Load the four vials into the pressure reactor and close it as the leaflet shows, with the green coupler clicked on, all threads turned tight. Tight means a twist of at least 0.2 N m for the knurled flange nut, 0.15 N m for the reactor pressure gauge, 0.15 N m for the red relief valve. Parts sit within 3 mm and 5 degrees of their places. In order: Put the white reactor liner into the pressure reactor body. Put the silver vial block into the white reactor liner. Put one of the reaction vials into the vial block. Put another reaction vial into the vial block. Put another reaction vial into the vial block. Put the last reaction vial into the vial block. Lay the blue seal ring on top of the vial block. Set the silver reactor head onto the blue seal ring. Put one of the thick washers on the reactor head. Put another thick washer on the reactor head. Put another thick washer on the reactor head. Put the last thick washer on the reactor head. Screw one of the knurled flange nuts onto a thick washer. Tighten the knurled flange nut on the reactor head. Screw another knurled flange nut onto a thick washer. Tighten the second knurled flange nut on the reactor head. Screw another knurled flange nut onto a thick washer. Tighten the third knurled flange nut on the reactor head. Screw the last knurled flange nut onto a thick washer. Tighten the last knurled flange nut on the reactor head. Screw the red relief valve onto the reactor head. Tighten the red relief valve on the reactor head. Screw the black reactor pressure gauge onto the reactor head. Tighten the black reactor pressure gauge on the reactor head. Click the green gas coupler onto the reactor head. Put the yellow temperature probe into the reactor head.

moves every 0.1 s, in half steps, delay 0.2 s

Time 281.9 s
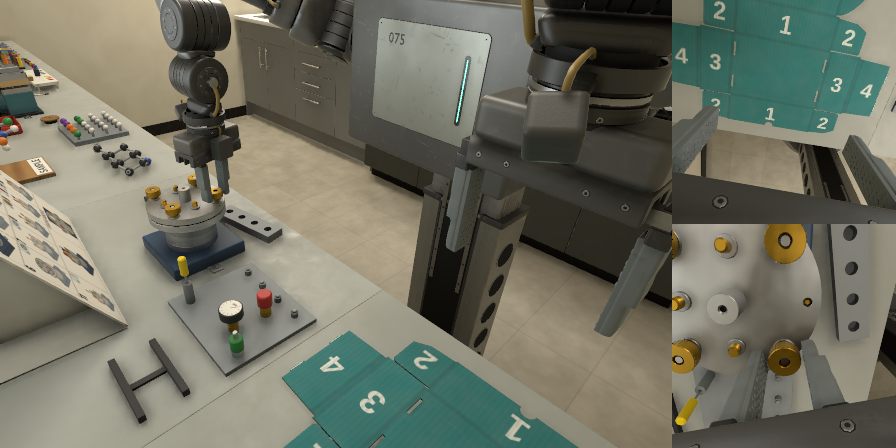C532 R446597429500600500536500593031e420495474 L538550314500600500435500576110e600467319

R500500500500370500500
R500500500500370500500e500500500
R500500500500370500500
R500500500499370501500e500496500
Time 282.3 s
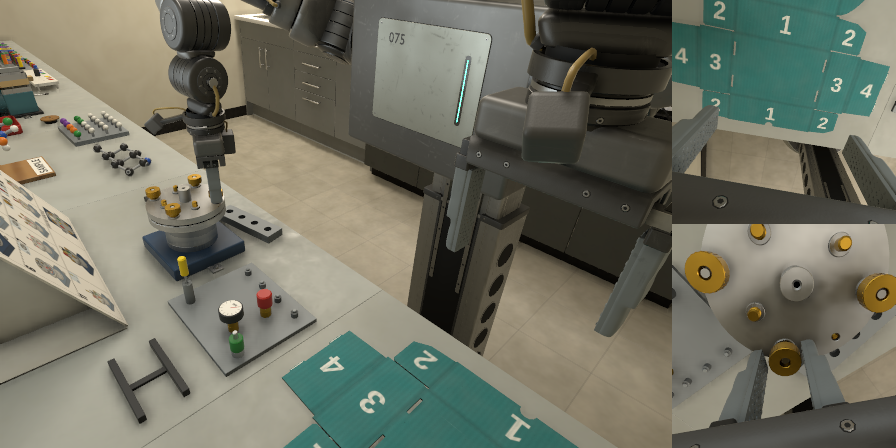C532 R446597429500600500459500591031e420495474 L538551314500600500435500576110e600467319

R501498501499370499500
R501500501500372500500
R500500500500372500500e500500500
R500500500500370500500
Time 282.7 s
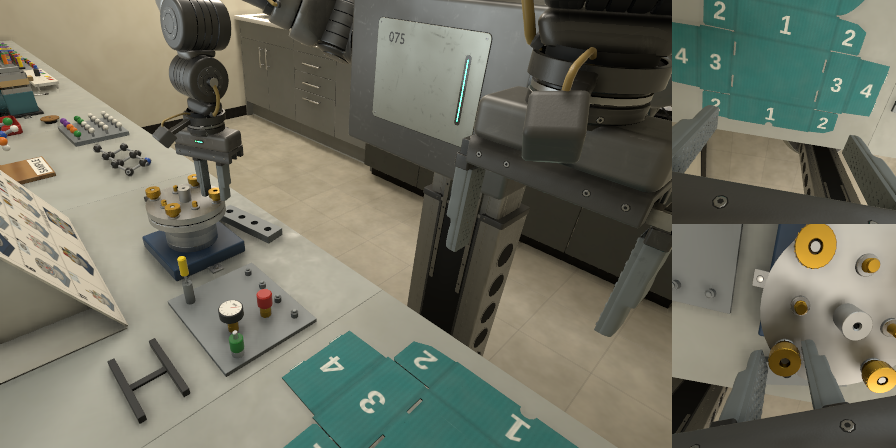C532 R446596429500600500401500514031e420495474 L538550314500600500435500576110e600467319

R500500500500370500500e500494503
R500500500500372500500
R500500500500370500500
R500500500500370500500e499500501
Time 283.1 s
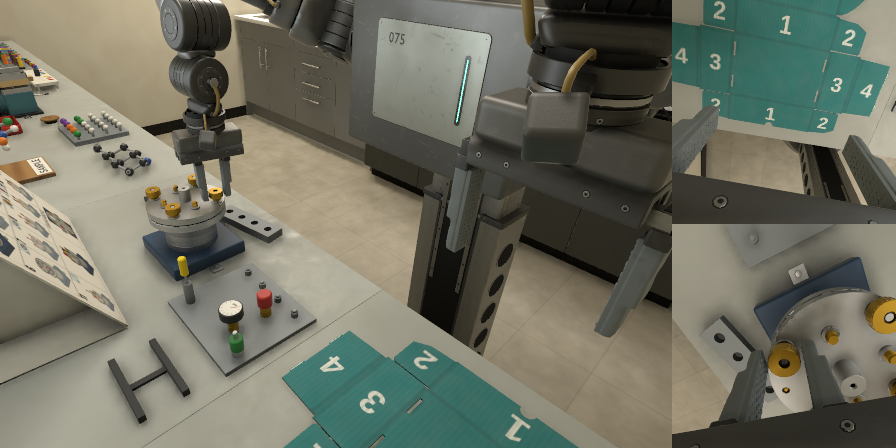C532 R446597429500600500420500440031e420495474 L538551314500600500435500576110e600467319

R500500500499396499469
R500500500500444500500
R500500500500484500500
hold
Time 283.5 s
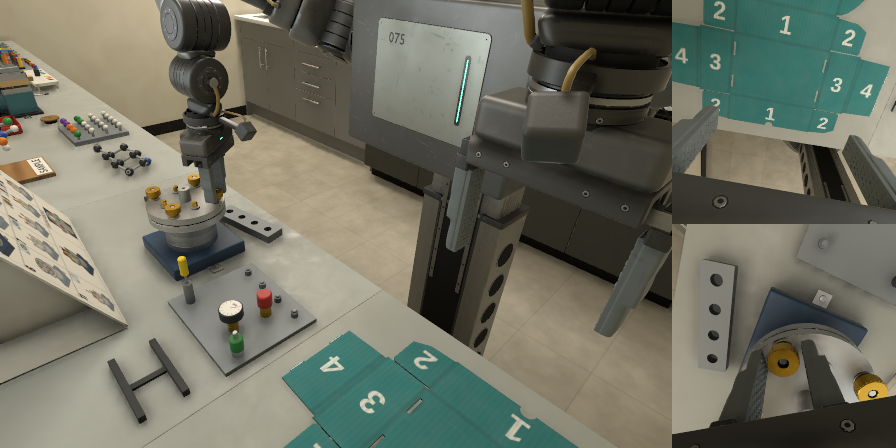C532 R446597429500600500485500401026e420495474 L538550314500600500435500576110e600467319

R499500499500528500500
R500500500500574500500e501496499
R500500500500612500500
R500500500500630500500
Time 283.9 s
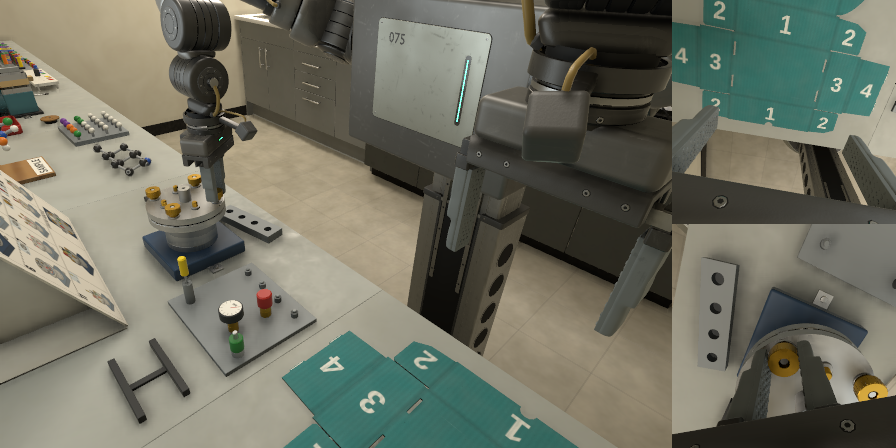C532 R446597429500600500467500406024e420495474 L538550314500600500435500576110e600467319

R500500500500632500500e500498503
R500500500500630500500
R500500500500628500500
R500500500500632500500e500500500
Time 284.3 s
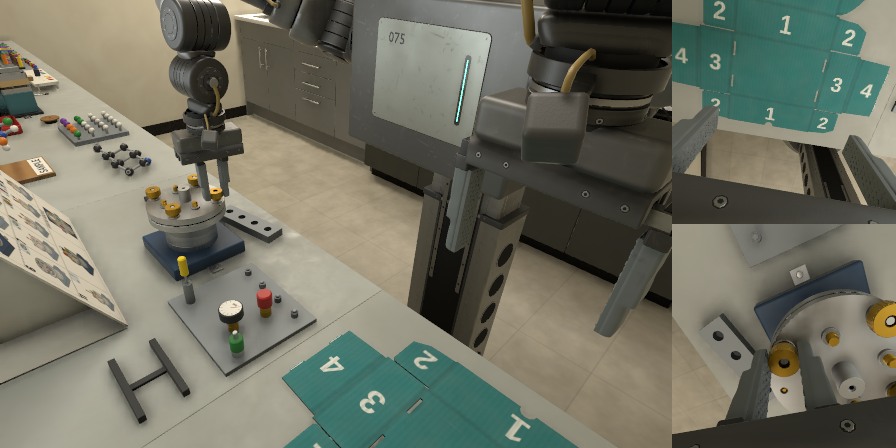C532 R446597429500600500410500456024e420495474 L538551314500600500435500576110e600467319

R500500500500632500500
R500500500500628500500e501496499
R500500500500630500500
R500500500500630500500
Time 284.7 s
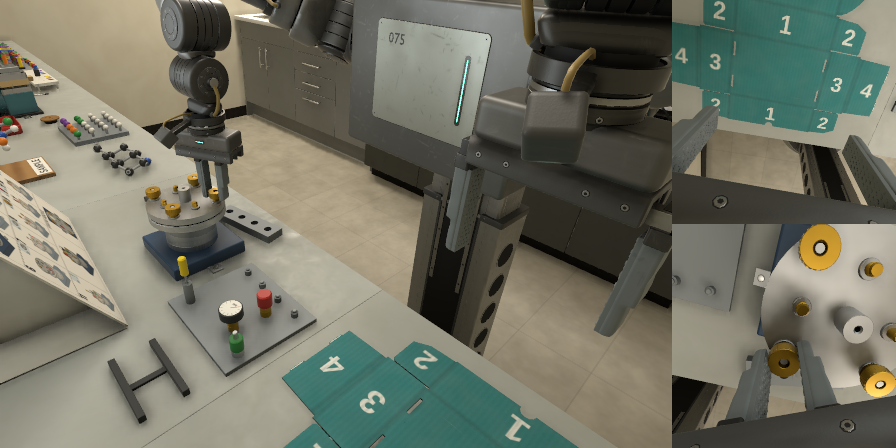C532 R446597429500600500415500553024e420495474 L538550314500600500435500576110e600467319

R500500500500632500500e500500500
R501500499500630500500
R501500499500630500500e501496499
R501500499500630500500
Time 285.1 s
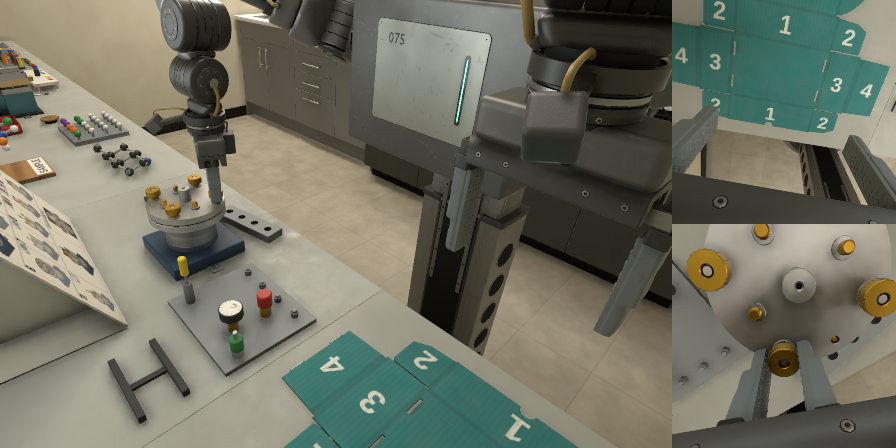C532 R446597429500600500488500599024e420495474 L538550314500600500435500576110e600467319

R501500499500630500500e500498500
R501500499499630499500
R501500499499630499500e501500499
R501500499500630500500
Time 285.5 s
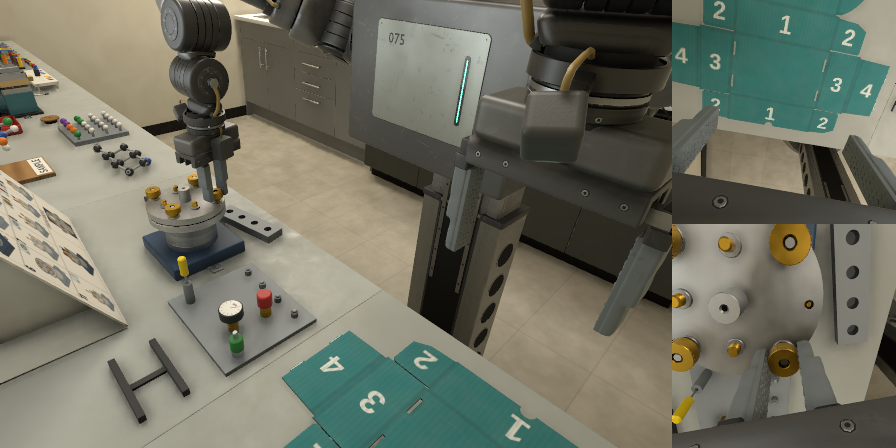C532 R446597429500600500561500579024e420495474 L538550314500600500435500576110e600467319

R501500499500630500500
R501500499500630500500e500500500
R501500499500602500510
R500500497500556500507
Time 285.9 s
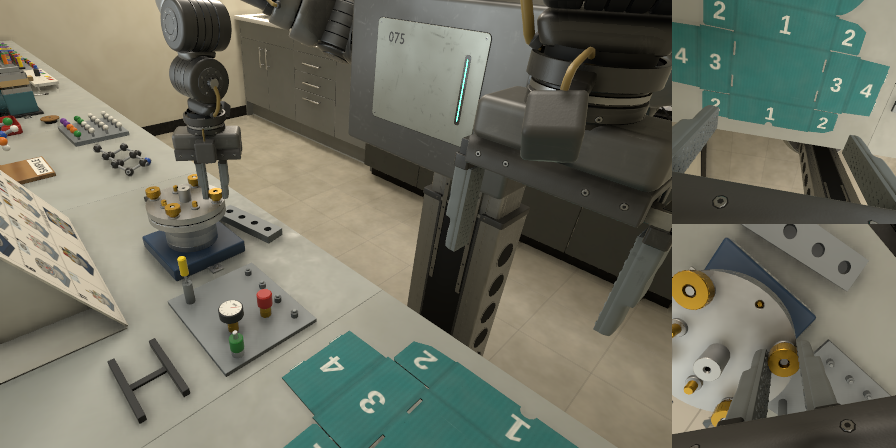C532 R446597429500600500600500501024e420495474 L538550314500600500435500576110e600467319

hold
R500500500500502500500
R500500503500474500500
R500500503500426500500e500496503
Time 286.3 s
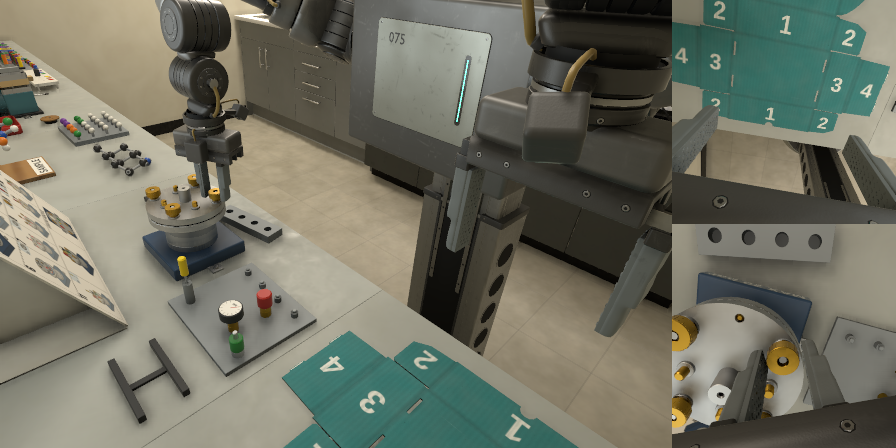C532 R446597428500600500594500466031e420495473 L538551314500600500435500576110e600467319

R500500500500386500500
R500500500500372500500
R500500500500370500500e500500500
R500500500500372500500
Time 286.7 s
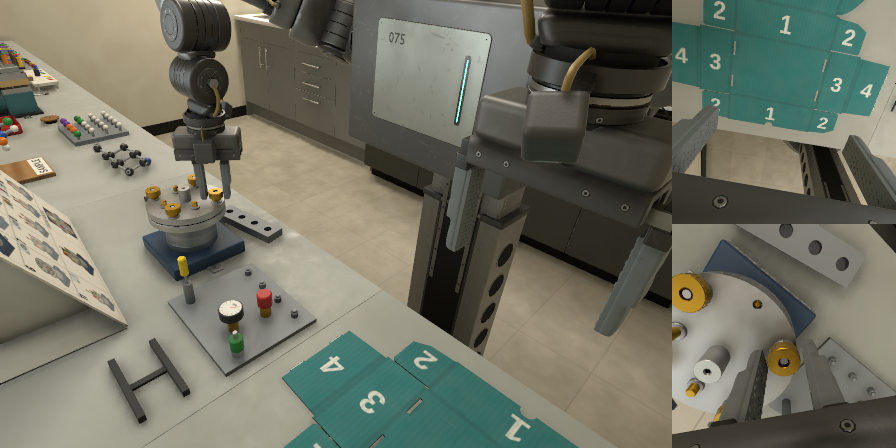C532 R446597429500600500595500530031e420495474 L538550314500600500435500576110e600467319

R500498500500370500500e501496499
R500500500500370500500
R500500500500370500500e500498500
R500500500500370500500
